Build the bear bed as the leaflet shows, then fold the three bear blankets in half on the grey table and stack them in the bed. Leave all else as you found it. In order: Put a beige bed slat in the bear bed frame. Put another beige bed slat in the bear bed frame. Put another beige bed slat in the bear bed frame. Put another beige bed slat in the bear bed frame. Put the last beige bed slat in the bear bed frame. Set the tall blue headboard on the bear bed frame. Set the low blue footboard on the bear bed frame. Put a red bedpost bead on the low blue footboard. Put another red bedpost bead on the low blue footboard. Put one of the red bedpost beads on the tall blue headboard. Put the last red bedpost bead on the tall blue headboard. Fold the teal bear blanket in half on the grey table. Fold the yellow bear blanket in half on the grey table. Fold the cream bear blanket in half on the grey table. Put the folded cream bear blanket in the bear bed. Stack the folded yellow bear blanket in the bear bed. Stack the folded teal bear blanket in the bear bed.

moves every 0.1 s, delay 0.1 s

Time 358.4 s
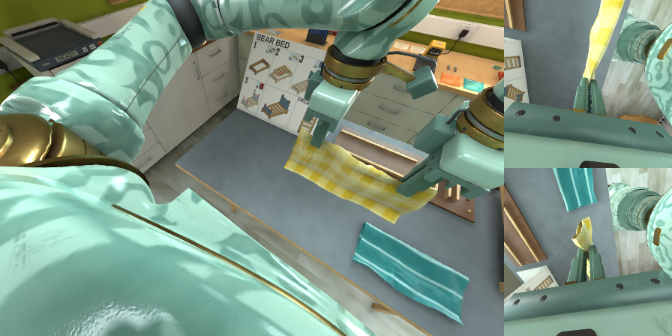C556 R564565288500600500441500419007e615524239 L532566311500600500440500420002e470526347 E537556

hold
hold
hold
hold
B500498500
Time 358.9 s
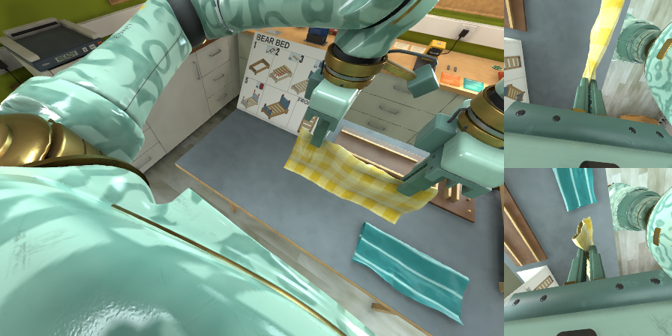C556 R563565288500600500441500419007e615524239 L532566311500600500440500420002e470526347 E537556

B500494500
B499489500
B499485501
R501499498 B499481501
B499477501
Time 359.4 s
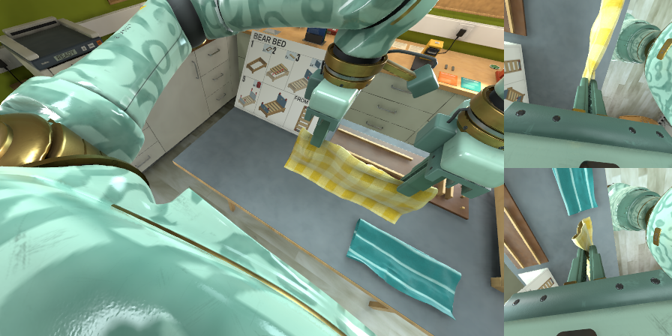C556 R563565288500600500441500419007e615524239 L532566311500600500440500420002e470526347 E537556

B499473501
B498469501
B498465501
B498462501
B498459501
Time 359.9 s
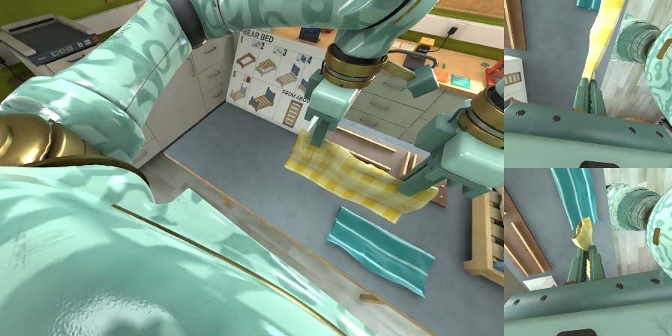C556 R563565288500600500441500419007e614524240 L532566311500600500440500420002e469526348 E537556

R501500500500500501500 B498456501
B498452502
B497450502
B497448502
B497446502
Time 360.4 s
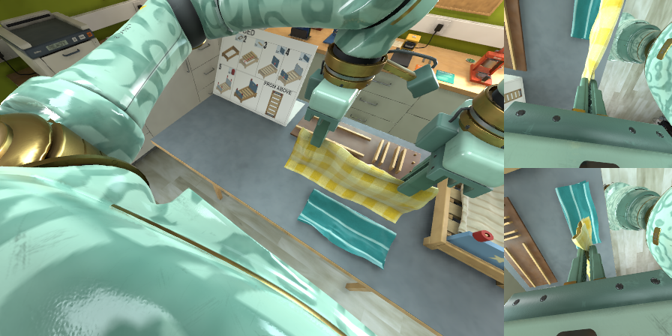C556 R564565288500600500441500419007e613524240 L532566311500600500440500420002e468526349 E537556

B497444502
R500500499 B497443502
B497441502
B497441502
B497440502
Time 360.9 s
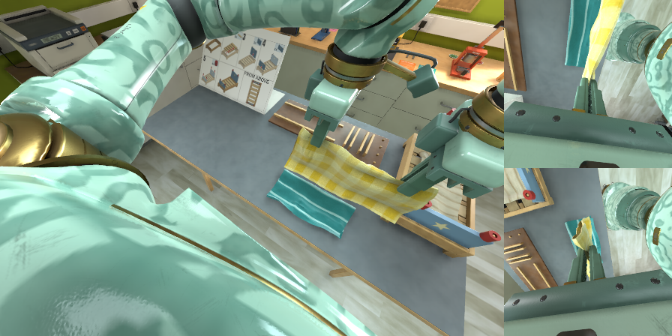C556 R563565287500600500441500419007e613524241 L532566311500600500440500420002e468526349 E537556

B497440502
B497440502
B497440501
B497442501
B497443502
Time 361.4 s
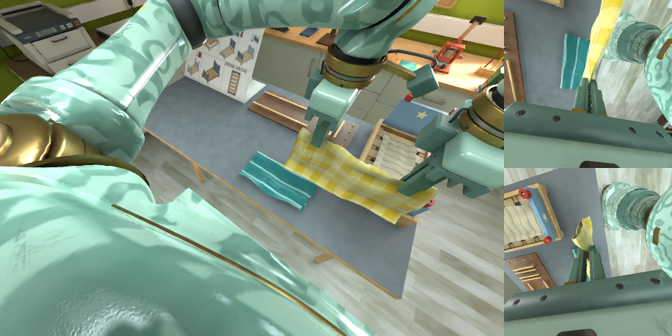C556 R563565288500600500441500419007e615524239 L532566311500600500440500420002e470526347 E537556

B497444502
B497446502
B497448502
B498451502
B498453502
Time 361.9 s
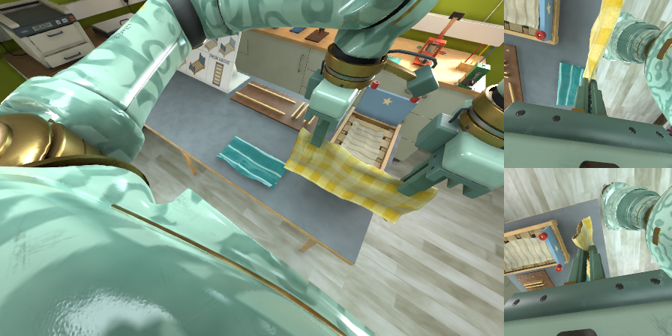C556 R563565288500600500441500419007e613524240 L532566311500600500440500420002e468526349 E537556

B498456501
B498458501
B498462501
B498465501
B498470501
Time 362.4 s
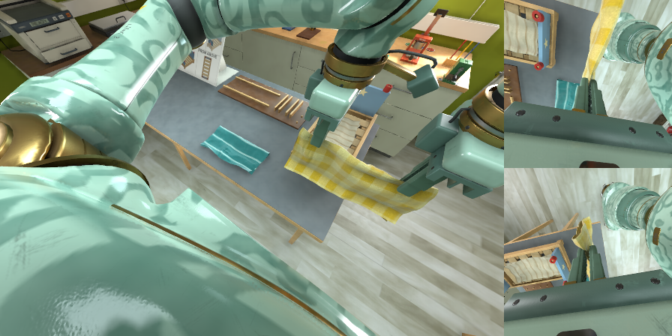C556 R563565288499600500441500419007e614524240 L532566311500600500440500420002e468526349 E537556

B498473501
B499477501
B499481501
B499486500
B499490500
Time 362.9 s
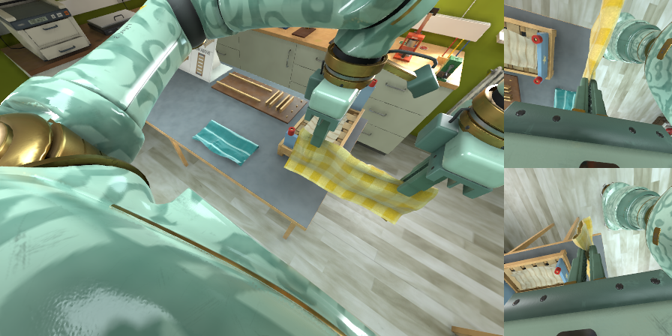C556 R563565288499600500441500419007e614524239 L532566311500600500440500420002e469526348 E537556

B500494500
B500498501
B500498505
B500494512
B501490519
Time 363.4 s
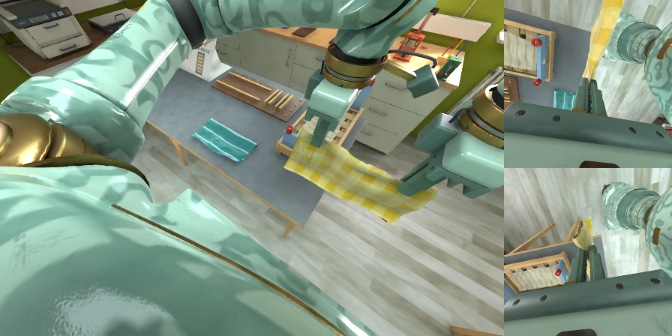C556 R564565287500600500441500419007e616524238 L532566311500600500440500420002e470526347 E537556

B501486525
B501482531
B501479538
B501477544
B501473550
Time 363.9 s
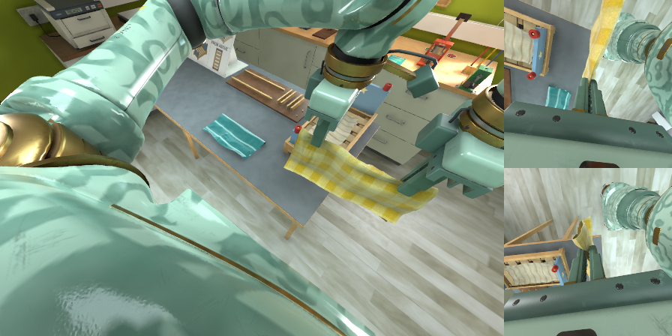C556 R563565288500600500441500419007e615524239 L532566311500600500440500420002e470526347 E537556

B502470556
B503467561
B503465565
B503463569
B503461573
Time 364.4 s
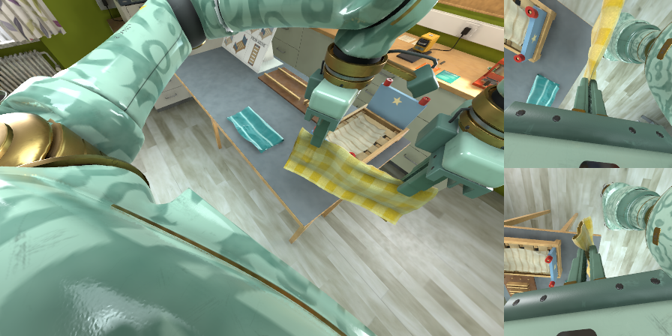C556 R563565288500600500441500419007e614524237 L532566311500600500440500420002e471526349 E537556

B503459576
B504457579
B504456581
B504455584
B504455585
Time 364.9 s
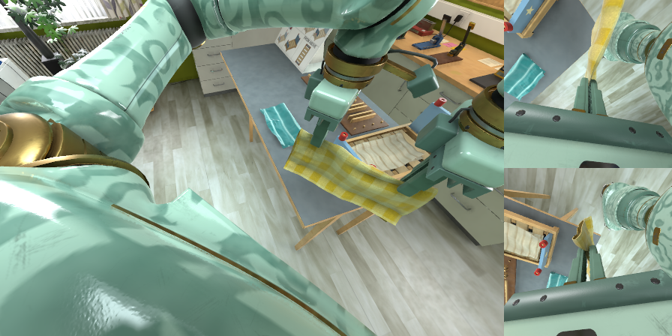C556 R563565288500600500441500419007e615524239 L532566311500600500440500420002e470526347 E537556

B504455584
B504455584
B504455584
B504455583
B504456581
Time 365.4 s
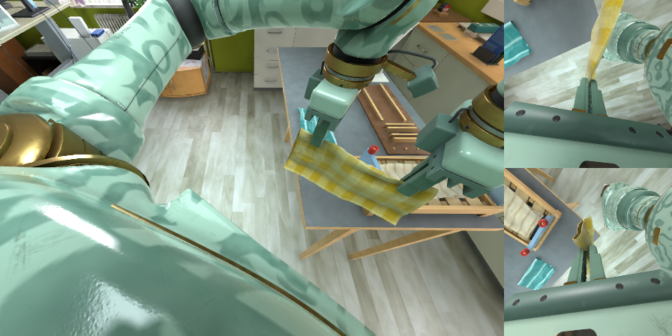C556 R563565288500600500441500419007e614524236 L532566311500600500440500420002e472526349 E537556

B504458578
B504459576
B503461573
B503463570
B503465564
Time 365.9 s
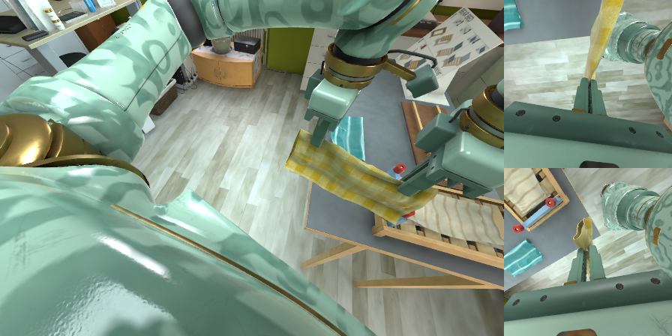C556 R563565288500600500441500419007e614524237 L532566311500600500440500420002e471526349 E537556

B502467559
B502470555
B502474550
B501476544
B501480538
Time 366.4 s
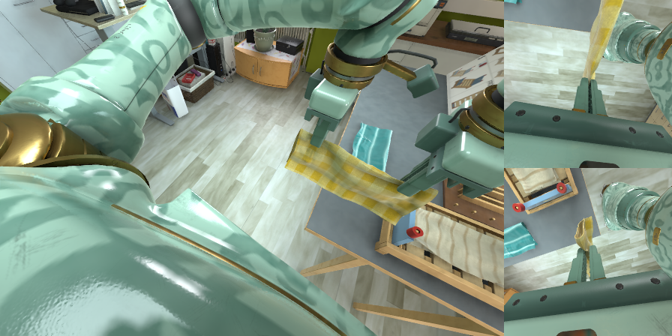C556 R563565288500600500441500419007e614524238 L532566311500600500440500420002e471526348 E537556

B501483532
B501487524
B500490518
B500494511
B500497505
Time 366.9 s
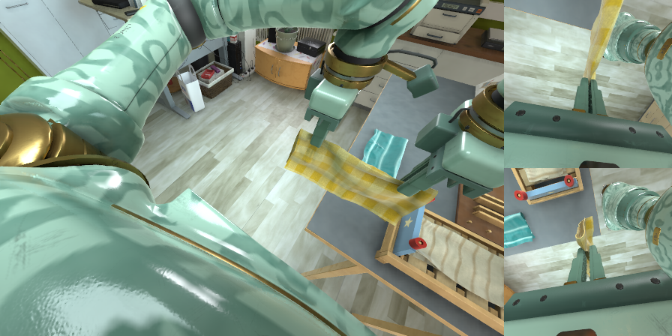C556 R563565288500600500441500419007e615524238 L532566311500600500440500420002e470526347 E537556

B500495500
B501488499
B503479499
B504469499
B504461499
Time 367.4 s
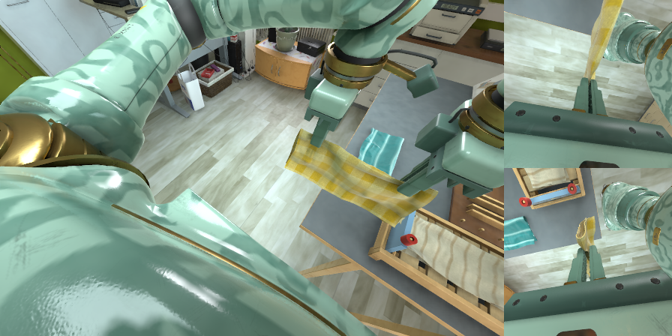C556 R564565287500600500441500419007e615524239 L532566311501600500440500420002e469526348 E537556

B505455499
B505450499
B506445499
B506441499
B507439498
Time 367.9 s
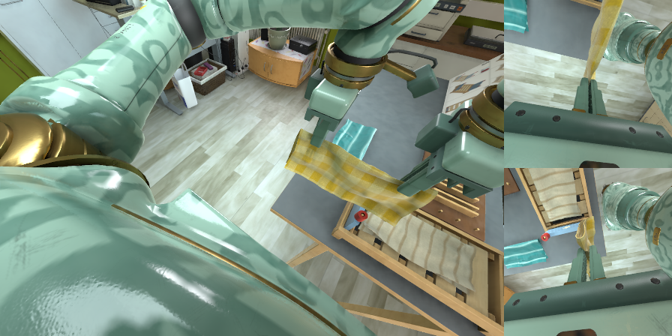C556 R564565287500600500441500419007e613524240 L532566311500600500440500420002e468526349 E537556

B507440498
B506440498
B506443499
B506447499
B505453499
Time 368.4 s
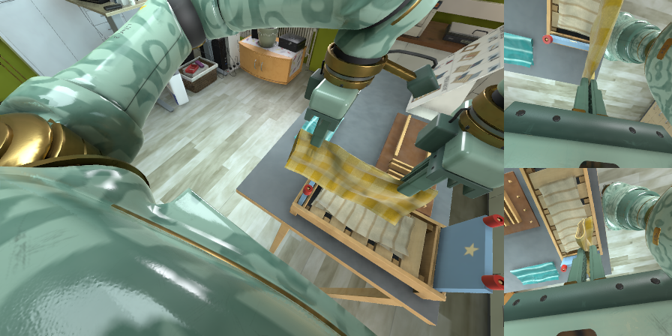C556 R563565288499600500441500419007e613524240 L532566311500600500440500420002e467526349 E537556

B504458499
B504465499
B503474499
B502482499
B501491500
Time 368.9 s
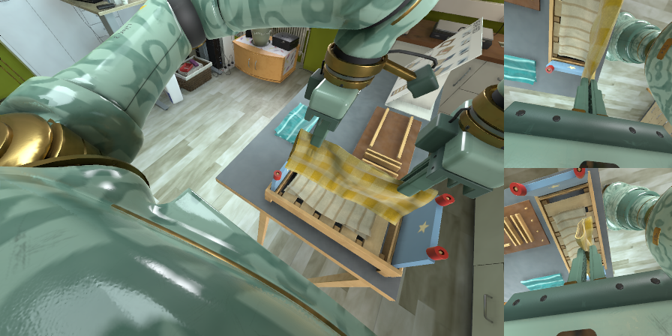C556 R563565288499600500441500419007e614524240 L531566311500600500440500420002e468526348 E537556

hold
hold
hold
hold
hold
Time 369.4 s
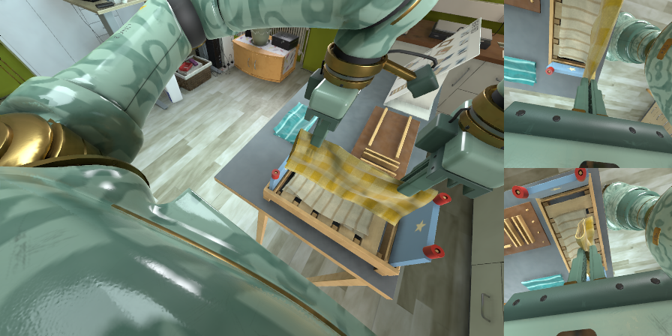C556 R564565287500600500441500419007e616524238 L532566311500600500440500420002e470526347 E537556

hold
hold
hold
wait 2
R500502499 L500502499
R499505498 L499505498
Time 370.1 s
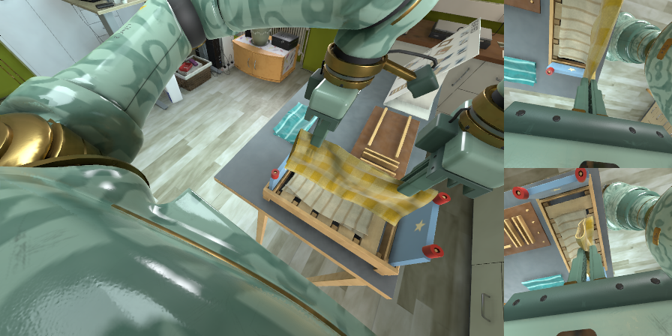C556 R563565288500600500441500419007e615524239 L532566311500600500440500420002e470526347 E537556

R499509497 L499509497
R500513497 L499513496
R500517496 L500517495
R500519495 L500519494
R500520494500501500500 L499519494
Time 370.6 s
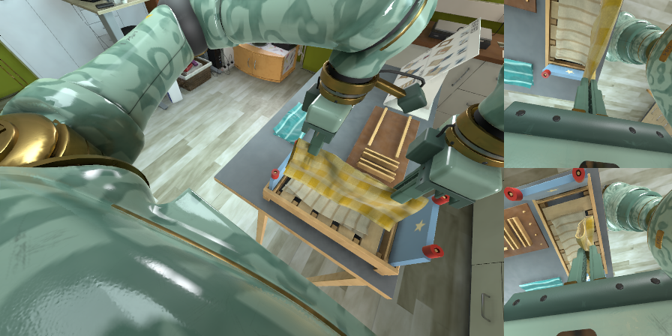C556 R563571286500600500441500419007e616528238 L532572309500600500440500420002e471530347 E537556

R499519495 L499519494
R499519495 L499520494
R500520495 L499520494e504519498
R500520496 L500520495
R500520497 L500520497
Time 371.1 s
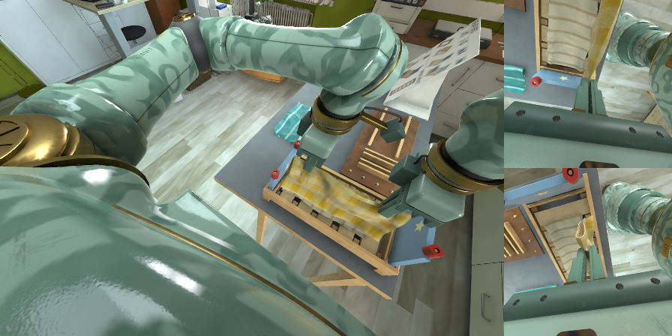C556 R564583283500600500440500420007e618537236 L531583306500600500440500420002e472541347 E537556

R500520499 L500521499
R501520500 L501520501
R503520503 L502519504
R505518506 L504518506500500501500
R506516509 L506517509
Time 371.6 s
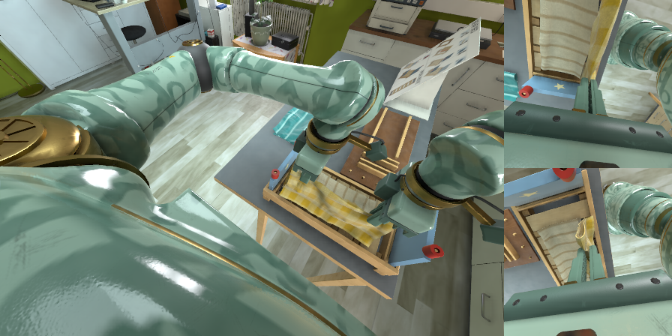C556 R564593284500600500440500420007e618542235 L532593306501600500440500420002e471548346 E537556

R508514511 L508515511
R509514512 L508514512e500516496
R509514512 L508513513
R509513513 L509513513
R509513513 L509514513
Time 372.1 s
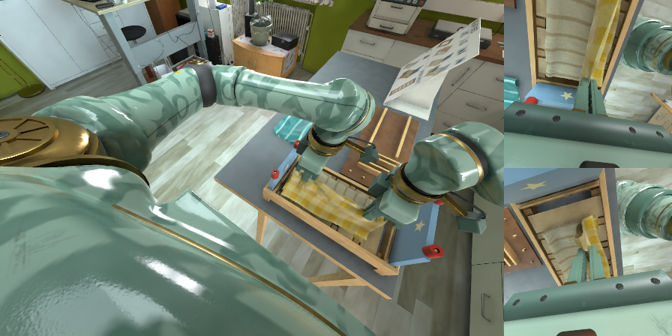C556 R569602290500600500440500420007e617546236 L536602312499600499440499420002e471556345 E537556

R509513512 L509514512
R509513512 L509513512
R509513513 L509512513
R509513513 L509512513
R509512513 L508513513
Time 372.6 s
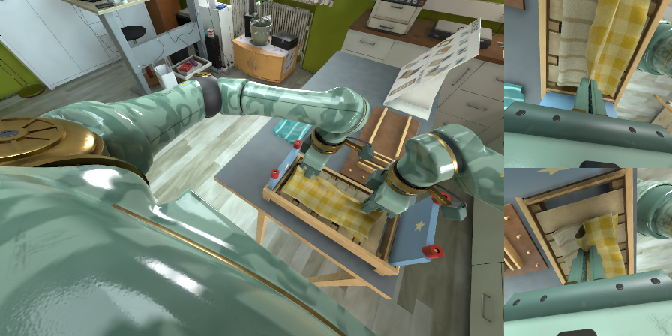C556 R574609297500600500440499420007e615550238 L541609319499600500440499420002e473561343 E537556

R509512512 L508513513
R508511511 L508511511
R507509510 L507509509
R505506507 L505506507
R503504504 L503504504
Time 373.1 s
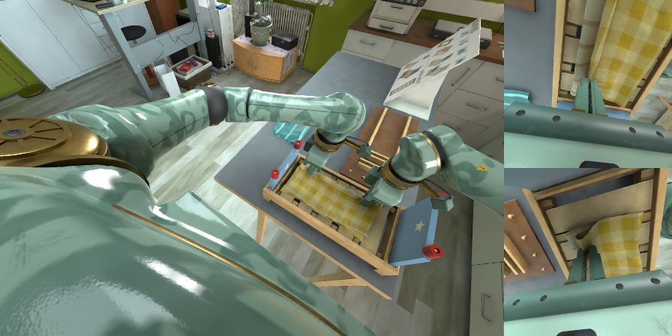C556 R578616303499600500440499420007e613552240 L546616326500600500440499420002e475565340 E537556

hold
L500500500
hold
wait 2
R500499501500500499533 L500499500500500500538
R501498502 L501498501
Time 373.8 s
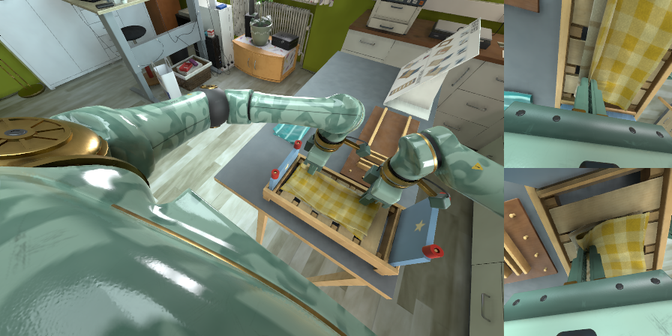C556 R579617305500600500440500420007e613553241 L547617327500600500440500420002e475566340 E537556

R502495503 L502495503
R503492504 L503492504
R503488504 L503488504
R503485504 L503485504e503494502
R501483502 L502482502
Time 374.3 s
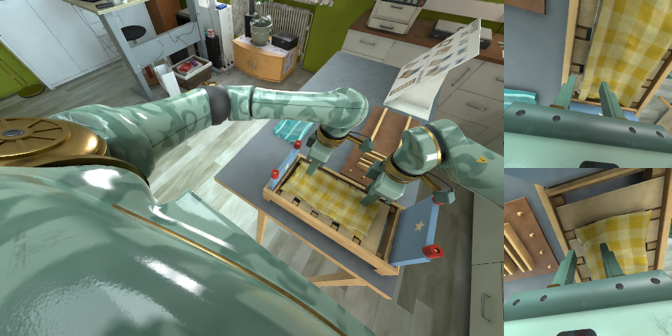C556 R580614306501600500440500420040e612551242 L548614329500600500440500420040e476564340 E537556

R500482501 L500482500
R499485499 L499485499
R499489498 L499489498
R499495498
hold
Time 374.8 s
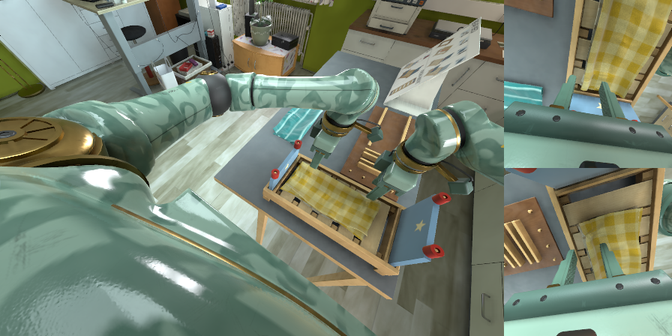C556 R581605307501600500440500420040e613546242 L548606329500600500440500420040e477559342 E537556

L499500499
hold
R500499500 L499499500
R500495500 L500496500
R499491500 L500491500
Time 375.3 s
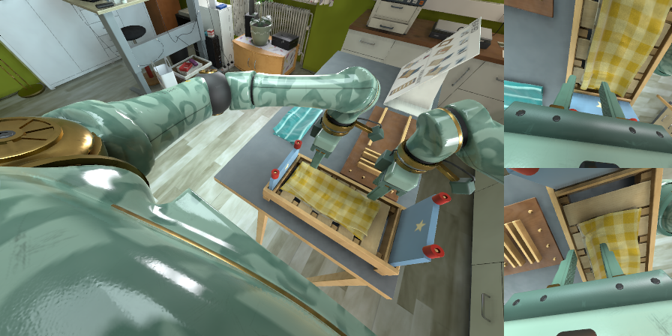C556 R581605307500600500440500420040e613546242 L548605329500600500440500420040e477558342 E537556

R499484499 L500483499
R500477499 L500477499
R501473500 L500474499
R500474500 L500475500
R499481500 L499481500
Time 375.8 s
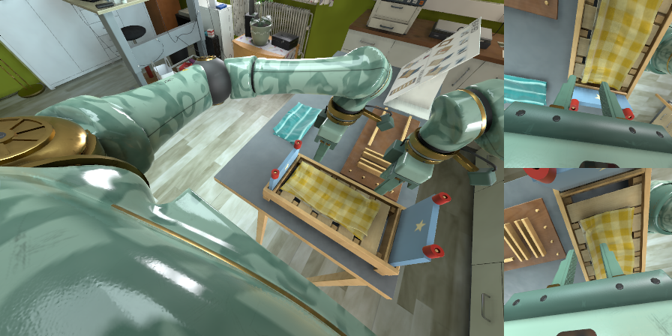C556 R581596307500600500440500420040e614540242 L548596329500600500440500420040e478551344 E537556

R499488500 L499488500
L500494500
R500498499
L500500499
hold
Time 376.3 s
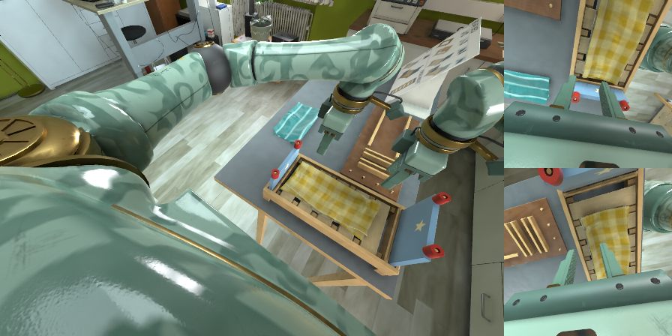C556 R580590307500600500440500420040e614537242 L548590329499600500440500420040e478547344 E537556

hold
R500500500
hold
L499499500
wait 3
B500502500
B499507500
